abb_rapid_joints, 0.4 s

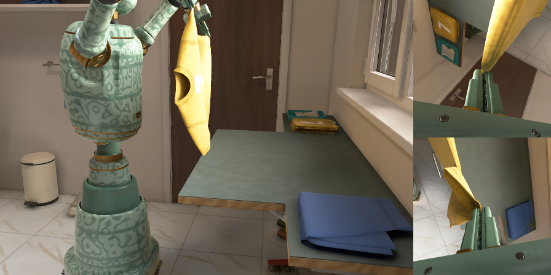R joints 143 40 -84 95 158 -126 14, 424 -172 1397, 41 14 -90, 91 1 42, 2. L joints 150 23 -108 107 157 -132 35, 422 167 1298, 37 47 -80, -91 0 -42, 2. Torso joints 357. Base. Camera 724 -1554 1289, -17 95 -26, 98 17 1
T_ROB_R: MoveAbsJ [143.4,40.2,-84.3,95.4,158.5,-125.8,14.1], vmax, fine, tool0;
T_ROB_R: g_MoveTo 2.0;
T_ROB_L: MoveAbsJ [150.2,23.1,-108.3,106.8,156.7,-132.3,35.0], vmax, fine, tool0;
T_ROB_L: g_MoveTo 2.3;
Set_torso [356.7];
Set_base [0.0,0.0,0.0];

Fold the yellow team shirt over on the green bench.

T_ROB_R: MoveAbsJ [145.3,44.4,-84.3,104.9,160.6,-123.6,17.9], vmax, fine, tool0;
T_ROB_R: g_MoveTo 0.5;
T_ROB_L: MoveAbsJ [153.5,23.7,-108.7,115.5,158.6,-128.3,39.6], vmax, fine, tool0;
T_ROB_L: g_MoveTo 0.0;
Set_base [0.0,-0.1,0.0];
